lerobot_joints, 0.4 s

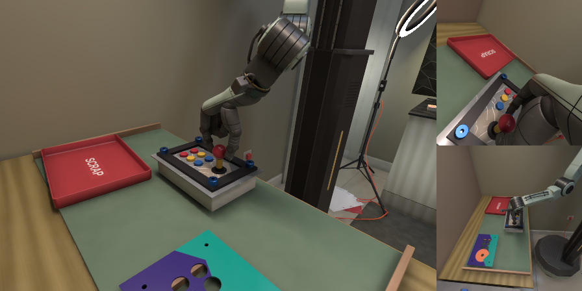R joints -57 25 68 -34 -108 110, 457 362 924, 0 0 -100, 50 -87 0, 24, tips 20 26 149, 20 86 150, 8 53 89, -13 48 80. Torso joints 813. Base. Camera 608 860 1166, -26 -87 -41, -96 27 3
{"j1.pos": -56.9, "j2.pos": 24.8, "j3.pos": 68.0, "j4.pos": -34.4, "j5.pos": -108.2, "j6.pos": 110.5, "grip.pos": 21, "thumb_x.pos": 19.8, "thumb_y.pos": 26.2, "thumb_z.pos": 148.7, "index_x.pos": 19.5, "index_y.pos": 86.1, "index_z.pos": 150.3, "middle_x.pos": 8.0, "middle_y.pos": 52.6, "middle_z.pos": 89.1, "ring_x.pos": -13.3, "ring_y.pos": 48.1, "ring_z.pos": 79.7, "t1.pos": 812.9, "forward.pos": 0.0, "left.pos": 0.0, "turn_left.pos": 0.0}

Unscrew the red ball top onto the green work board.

{"j1.pos": -57.1, "j2.pos": 23.7, "j3.pos": 69.6, "j4.pos": -35.1, "j5.pos": -106.9, "j6.pos": 107.4, "grip.pos": 12, "thumb_x.pos": 18.9, "thumb_y.pos": 32.5, "thumb_z.pos": 148.7, "index_x.pos": 20.3, "index_y.pos": 76.7, "index_z.pos": 150.4, "middle_x.pos": 8.0, "middle_y.pos": 52.8, "middle_z.pos": 89.4, "ring_x.pos": -13.3, "ring_y.pos": 48.5, "ring_z.pos": 79.4, "t1.pos": 812.9, "forward.pos": 0.0, "left.pos": 0.0, "turn_left.pos": 0.0}
